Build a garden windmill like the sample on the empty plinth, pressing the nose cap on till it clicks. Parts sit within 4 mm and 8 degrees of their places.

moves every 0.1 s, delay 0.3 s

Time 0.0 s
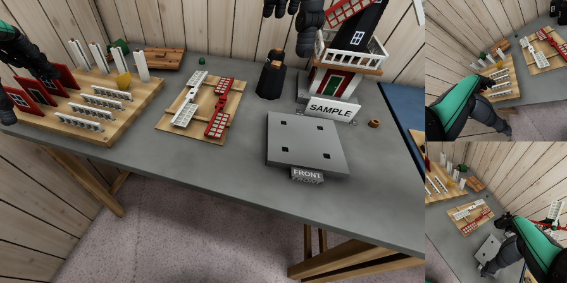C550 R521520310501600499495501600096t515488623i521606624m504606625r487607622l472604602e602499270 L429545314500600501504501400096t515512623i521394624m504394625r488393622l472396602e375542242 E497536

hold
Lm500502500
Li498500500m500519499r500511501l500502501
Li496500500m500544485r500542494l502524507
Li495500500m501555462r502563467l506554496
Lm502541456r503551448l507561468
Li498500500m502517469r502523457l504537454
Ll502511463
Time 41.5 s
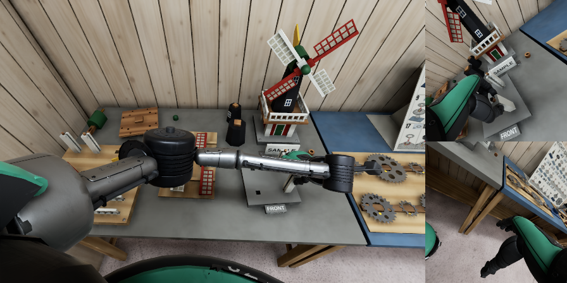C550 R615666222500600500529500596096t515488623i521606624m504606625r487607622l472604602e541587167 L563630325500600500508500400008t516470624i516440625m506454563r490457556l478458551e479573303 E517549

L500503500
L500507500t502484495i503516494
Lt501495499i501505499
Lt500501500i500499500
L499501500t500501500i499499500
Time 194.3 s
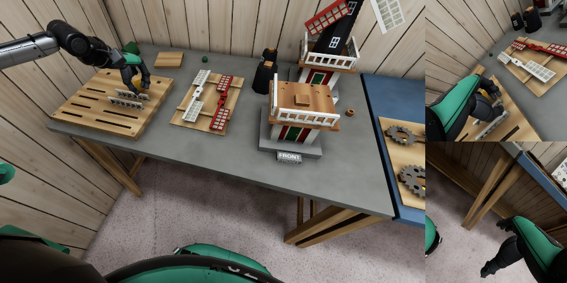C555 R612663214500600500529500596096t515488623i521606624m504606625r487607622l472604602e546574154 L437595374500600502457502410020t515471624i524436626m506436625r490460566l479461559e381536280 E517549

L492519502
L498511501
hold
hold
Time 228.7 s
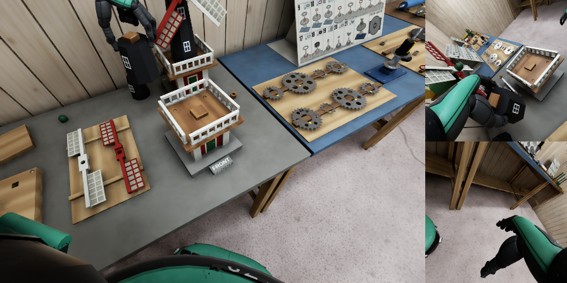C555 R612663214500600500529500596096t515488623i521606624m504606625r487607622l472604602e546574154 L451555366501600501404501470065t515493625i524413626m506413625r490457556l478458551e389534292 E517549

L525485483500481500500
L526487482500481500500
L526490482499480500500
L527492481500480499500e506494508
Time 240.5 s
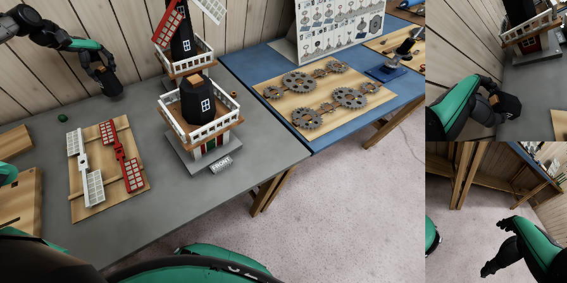C555 R612662214500600500529500596096t515488623i521606624m504606625r487607622l472604602e546574154 L403592394500600502450502414050t515486625i524421625m506421625r491460559l479460554e388540290 E517549

Lr499499499l500499499
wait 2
Lr500499499 B496497499
B488492499
B479486500
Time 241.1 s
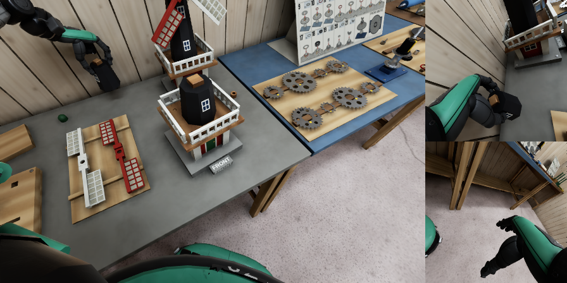C555 R612662214500600500529500596096t515488623i521606624m504606625r487607622l472604602e546574154 L403587394500600502450501414050t515486624i524421625m506421625r490458557l478459552e388538290 E517549

B472481501
B465477500
B460473500
B457471500
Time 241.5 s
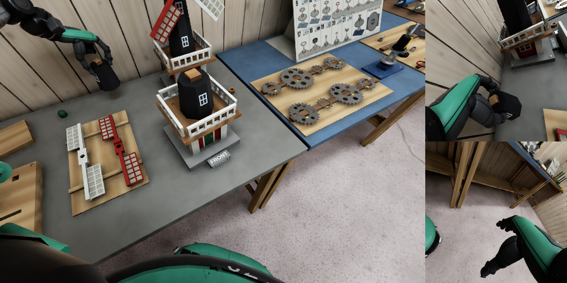C555 R612662213500600499529501596096t515488623i521606624m504606625r487607622l472604602e545574154 L403588393500600501450501414050t515486624i524421625m506421625r490458556l478459551e388538291 E517549

B455469500
B454469500
B455470500
B459473500
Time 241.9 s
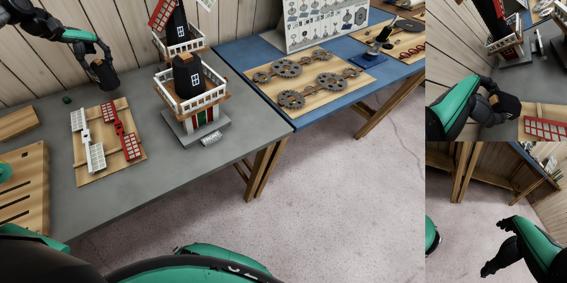C555 R612662214500600500529500596096t515488623i521606624m504606625r487607622l472604602e546574154 L403587393500600502450501414050t515486624i524421625m506421625r490458556l478459551e388538290 E517549

B464476500
B470480500
B477485500
B486490500
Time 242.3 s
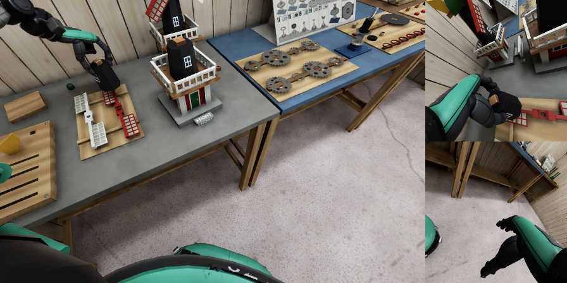C555 R612663214500600500529500596096t515488623i521606624m504606625r487607622l472604602e545574155 L403587394500600502450502414050t515486624i524421625m506421625r490458556l478459551e387538291 E517549

hold
L500502503499500500500
hold
hold
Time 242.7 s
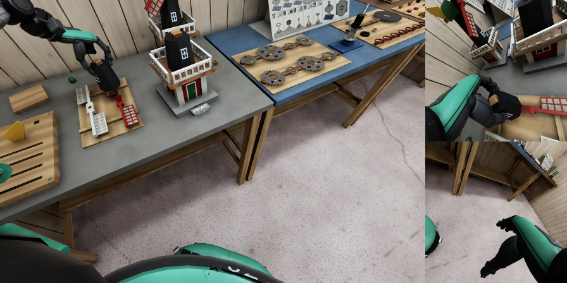C555 R612663214500600500529500596096t515488623i521606624m504606625r487607622l472604602e545574155 L403587394500600502450502414050t515486624i524421625m506421625r490458556l478459551e387538291 E517549

hold
hold
hold
hold
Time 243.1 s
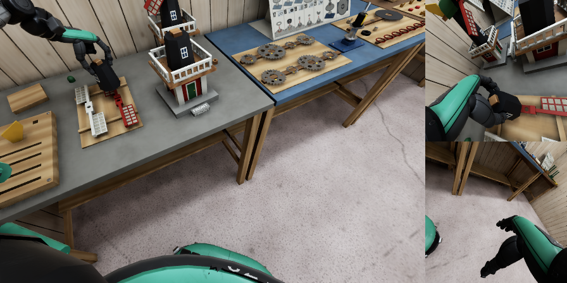C555 R612662214500600500529500596096t515488623i521606624m504606625r487607622l472604602e546574153 L403588393500600501450501414050t515486624i524421625m506421625r490458556l478459551e388538290 E517549

hold
hold
L500497499
L501486499500499500500
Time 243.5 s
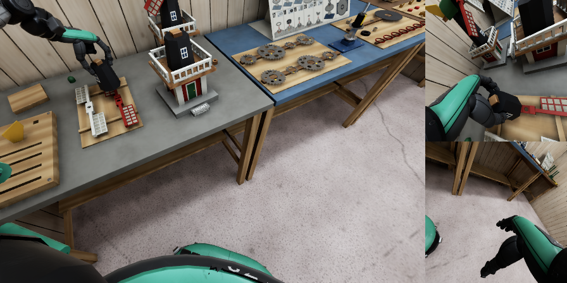C555 R612662214500600500529500596096t515488623i521606624m504606625r487607622l472604602e546574154 L403587393500600501450501414050t515486624i524421625m506421625r490458556l478459551e388538290 E517549

L503473500500497500500
L510461501500492500500
L518455501500487500500
L524455500500483500500
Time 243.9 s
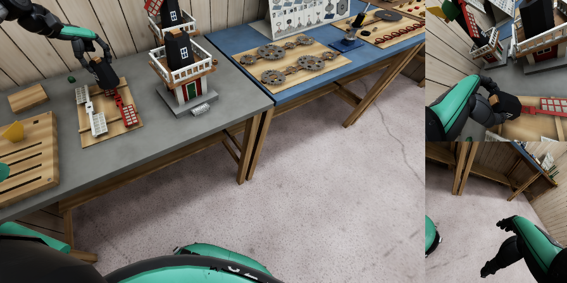C555 R612662214500600500529500596096t515488623i521606624m504606625r487607622l472604602e546574154 L403584393500600501451501413050t515486624i524421625m506421625r490458556l478459551e388538290 E517549

L528459500500481500500
L532463501500481500500
L534465502500481500500
L537468502500481500500
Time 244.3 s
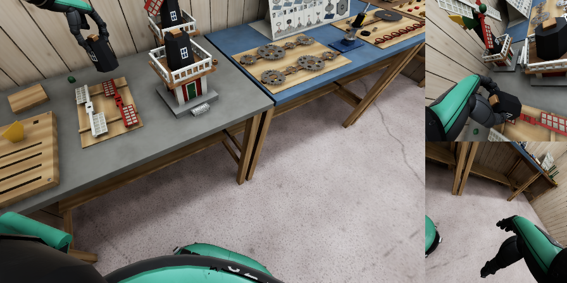C555 R612663214500600500529500596096t515488623i521606624m504606625r487607622l472604602e546574154 L411566394500600501469501405050t515486624i524421625m506421625r490458556l478459551e387535290 E517549

L539470502500481500500
L540472502500481500500e521489521
L541474501500480500500
L542475501500480501500
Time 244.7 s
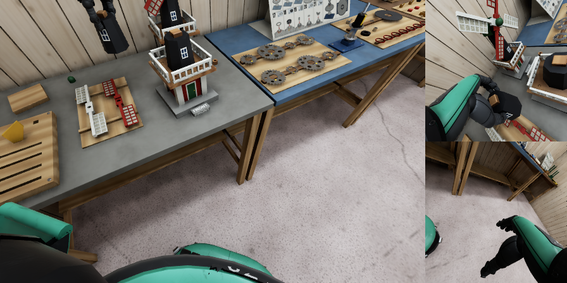C555 R612662214500600500529500596096t515488623i521606624m504606625r487607622l472604602e546574154 L426552394501600501496501400050t515486624i524421625m506421625r490458556l478459551e391532295 E517549

L544478501500481501500
L544481502500481500500
L545484502500481500500
L545488502500483500500
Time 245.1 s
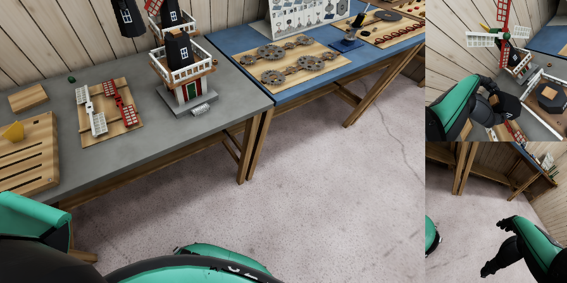C555 R612663214500600500529500596096t515488623i521606624m504606625r487607622l472604602e546574154 L441543395501600501521501402050t515486624i524421625m506421625r490458556l478459551e402528305 E517549

L543493501500486500500
L533502501500490500500
L522510501500495501500e518498505
L511515501500498500500
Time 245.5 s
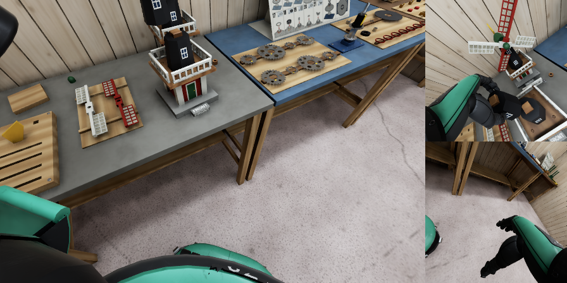C555 R612663214500600500529500596096t515488623i521606624m504606625r487607622l472604602e545574154 L462536396501600501549500413050t515486624i524421625m506421625r490458556l478459551e420523314 E517549

L504515500
L500510499
hold
hold
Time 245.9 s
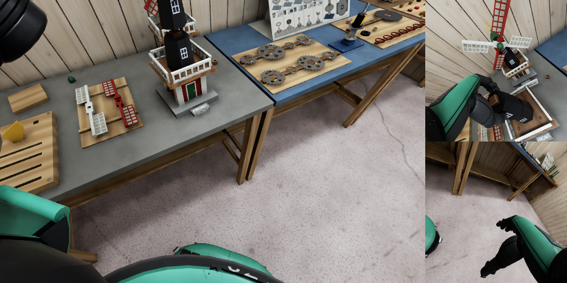C555 R612663214500600500529500596096t515488623i521606624m504606625r487607622l472604602e545574154 L471540396501600501555500417050t515486624i524421625m506421625r490458556l478459551e429522317 E517549

hold
hold
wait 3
L500500500500500502500
L501501501500499503500
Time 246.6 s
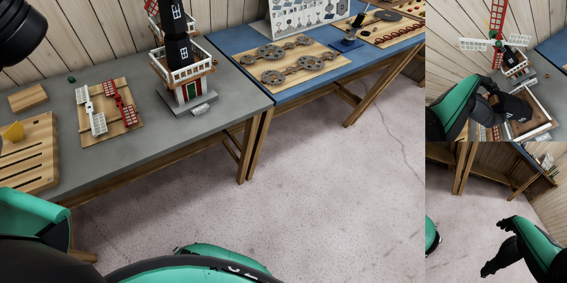C555 R612663214500600500529500596096t515488623i521606624m504606625r487607622l472604602e546574154 L471542396501600501555500416050t515486624i524421625m506421625r490458556l478459551e428524317 E517549

L501502501
L500502500
L500503500
L500503500
L500504500
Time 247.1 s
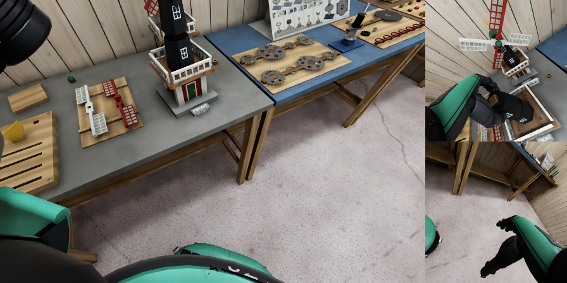C555 R612663214500600500529500596096t515488623i521606624m504606625r487607622l472604602e545574154 L471543396498600501556502417050t515486624i524421625m506421625r490458556l478459551e429523317 E517549

L500505500
hold
hold
hold
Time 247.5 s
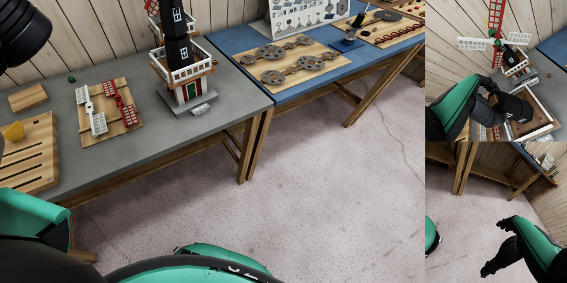C555 R612663214500600500529500596096t515488623i521606624m504606625r487607622l472604602e546574154 L471544396498600501556502417050t515486624i524421625m506421625r490458556l478459551e429524317 E517549

L500502499
L500505499t501480497i499511499m500510498
L500504500t500493500i500504500m500504500
L500501500t500501500i500499500m500499500
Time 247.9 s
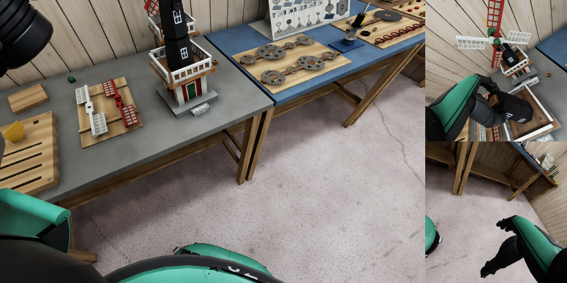C555 R612663214500600500529500596096t515488623i521606624m504606625r487607622l472604602e546574154 L471545396498600501556502417050t515486624i524421625m506421625r490458556l478459551e429525317 E517549

Lt500501500i500499500m500499500
Lt500501500i500498500m500498500
Lt500502500i500498500m500498500
Lt500505500i500494500m500494500r500501501l500501501
Lt500506500i500493500m500493500r500503503l500501504
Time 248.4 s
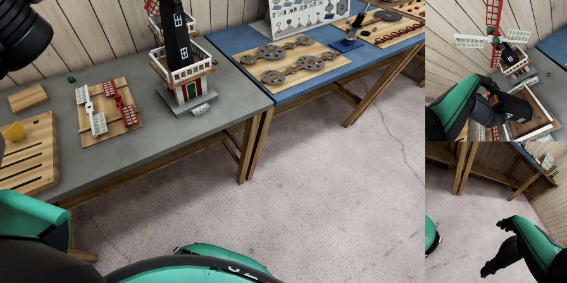C555 R612663214500600500529500596096t515488623i521606624m504606625r487607622l472604602e546574154 L471547396498600501556502417054t514489625i524420626m506419626r490458556l478459551e428526317 E517549

Li500495500m500495500r500501506l500501503
Lt501502500r500501505l501502504
L500498500t501502500i500498500m500498500l501502503
L500489500r500500502l501501503
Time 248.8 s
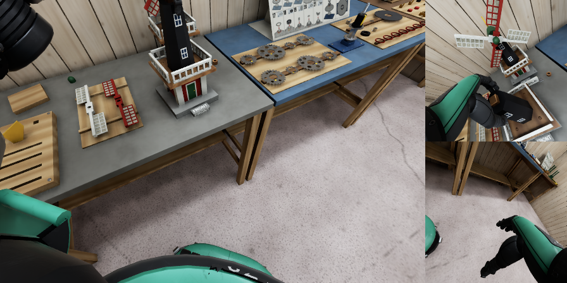C555 R612663214500600500529500596096t515488623i521606624m504606625r487607622l472604602e546574154 L471547396498600501556502417061t514492625i524415626m506415626r490458557l478459552e428526317 E517549

L500479500t500501500r500500502
L500471500r500500502l500500502
L501469499r500500502
L501471499r500500502
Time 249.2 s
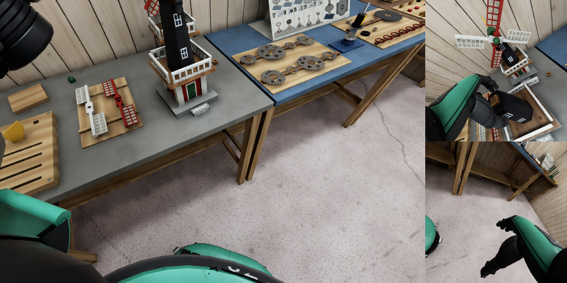C555 R612663214500600500529500596096t515488623i521606624m504606625r487607622l472604602e546574154 L471545396498600501556501417070t515496625i524411626m506411626r490460563l479462557e429525317 E517549

L500476500
L500485500
hold
hold
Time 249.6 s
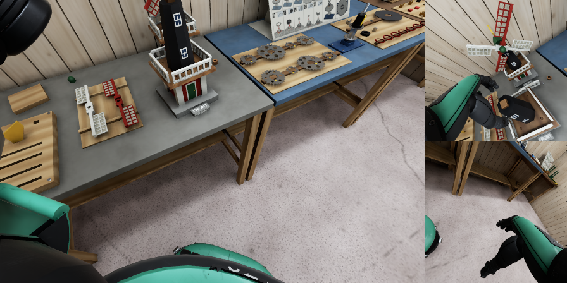C555 R612663214500600500529500596096t515488623i521606624m504606625r487607622l472604602e545574154 L471534396498600501556501417071t515496625i524411626m506410626r490460565l479462559e432519317 E517549

hold
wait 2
B500505500
B500513500
B500523500
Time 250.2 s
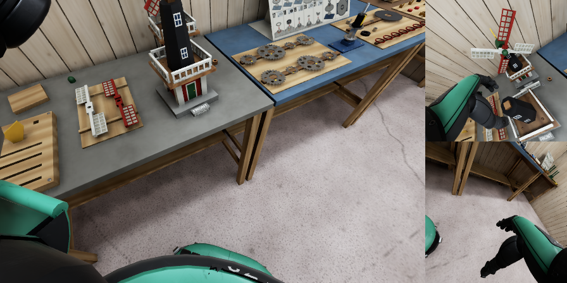C555 R612663214500600500529500596096t515488623i521606624m504606625r487607622l472604602e546574154 L471529396498600501556502417071t515496625i524410626m506410626r490460566l478462559e434517317 E517549

B499531500
L495501502 B499539500
B499546500
B499552500
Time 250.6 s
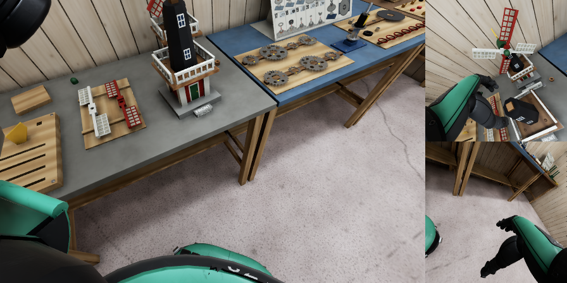C555 R612663214499600500529500596096t515488623i521606624m504606625r487607622l472604602e544574154 L471529396498600501556502417071t515496625i524410626m506410626r490460566l478462559e432517318 E517549

B499555499
B500557500
B500558500
B499557500
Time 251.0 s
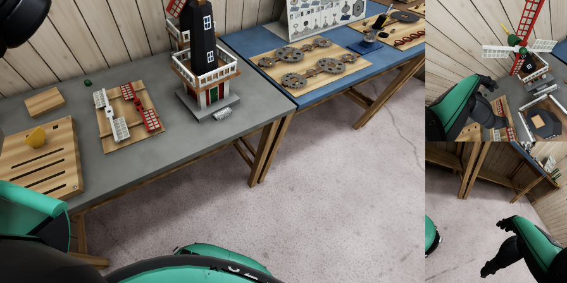C555 R612663214500600500529500596096t515488623i521606624m504606625r487607622l472604602e542574155 L471529396498600501556502417071t515496625i524410626m506410626r490460566l478462559e431517318 E517549

B499553499
B499548500
B499543500
B499536500
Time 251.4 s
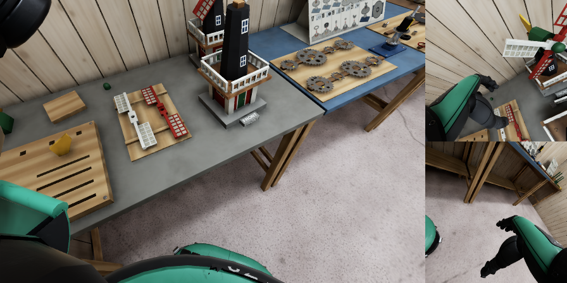C555 R612663214500600500529500596096t515488623i521606624m504606625r487607622l472604602e546574153 L471529396498600501556501417071t515496625i524410626m506410626r490460566l478462559e434517317 E517549

B500527500
B500517500
hold
hold
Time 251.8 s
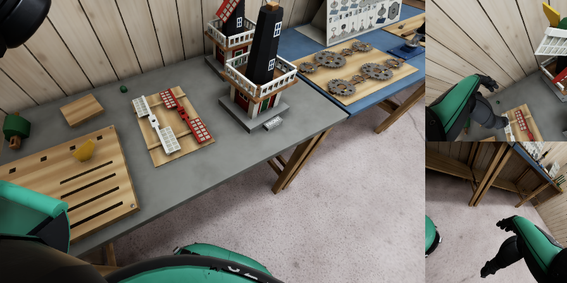C555 R613662214500600500529500596096t515488623i521606624m504606625r487607622l472604602e546574154 L471529396498600501556501417071t515496625i524410626m506410626r490460566l478462559e434517317 E517549

hold
hold
hold
hold
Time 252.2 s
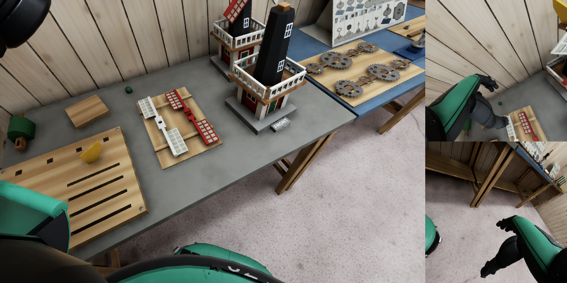C555 R612662214500600500529500596096t515488623i521606624m504606625r487607622l472604602e546574154 L471529396498600501556501417071t515496625i524410626m506410626r490460566l478462559e434517317 E517549

hold
hold
E501498
E512485
